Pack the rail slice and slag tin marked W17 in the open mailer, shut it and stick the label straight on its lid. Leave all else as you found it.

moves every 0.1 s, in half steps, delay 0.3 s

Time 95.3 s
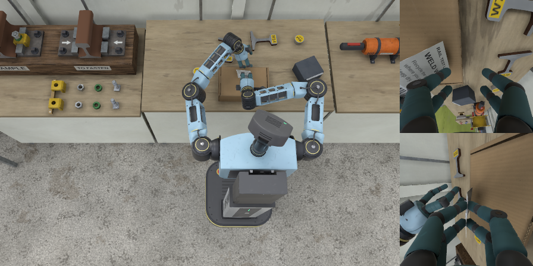C572 R552904451503557582498582443000t519496631i519507631m481505631r481493631e626869414 L556910478543590506503491600053t518535631i519465631m481465631r481535631e487879416

R503498499
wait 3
R500510500e500498500
R500522500e500494500
R499532497497500501500t500507497r500512494e496492500
R500534491496500500500t500505498i500491495m500492496r500509495e496494500 L500502496
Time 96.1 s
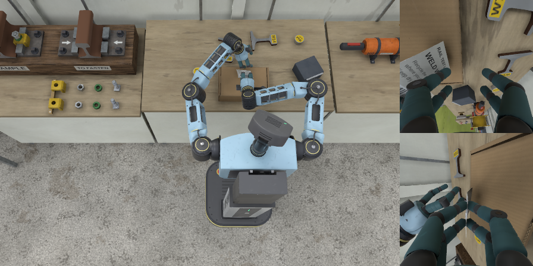C572 R552904451503557582498582443000t519496631i519507631m481505631r481493631e626869414 L556910478543590506504491600053t518535631i519465631m481465631r481535631e487879416

R501536482494500499500t500502500i500497499m500497499r500503499 L500516487
R499536477493500501500t500499500i500501500m500501500r500499500 L499534477
R499536477493500501500t500497500i500503500m500503500r500497500 L498544470
R498534478t500495499i500505500m500505500r500495500 L498546467
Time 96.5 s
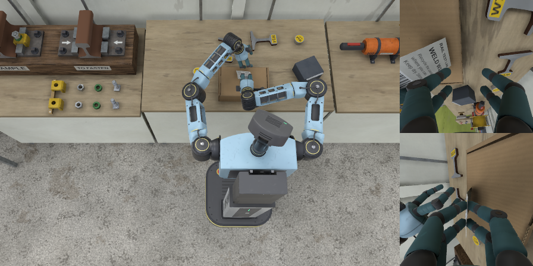C572 R552910450503558582498582442000t519495631i519507631m481505631r481493630e625868414 L556910478543590506504491600053t518535631i519465631m481465631r481535631e487880416

R500524484496500500500t500488500i500511500m500512500r500490500 L499546472
Rt500490500i500507500m500513500r500493500 L499544477
Rt500494500i500504500m500512499 L500538484
Rm500508499 L500528491
